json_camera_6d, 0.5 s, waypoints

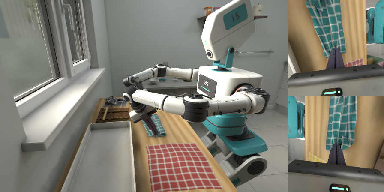R 37 124 1009, 49 83 26, -87 48 8, 2. L 61 190 825, 47 78 42, 87 -48 -8, 2. Base. Camera 485, -1 -94 -34
{"right": {"position": [0.037, 0.124, 1.009], "rotation": [0.058, 0.269, -0.961, -0.872, 0.482, 0.082], "gripper": 0.002}, "left": {"position": [0.061, 0.190, 0.825], "rotation": [-0.138, -0.409, 0.902, 0.873, -0.481, -0.084], "gripper": 0.002}, "base": [0.000, 0.000, 0.000]}

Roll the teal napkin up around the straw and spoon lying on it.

{"right": {"position": [0.036, 0.124, 1.009], "rotation": [0.058, 0.269, -0.962, -0.872, 0.482, 0.082], "gripper": 0.017}, "left": {"position": [0.061, 0.190, 0.826], "rotation": [-0.138, -0.409, 0.902, 0.873, -0.481, -0.085], "gripper": 0.017}, "base": [0.000, 0.000, 0.000]}
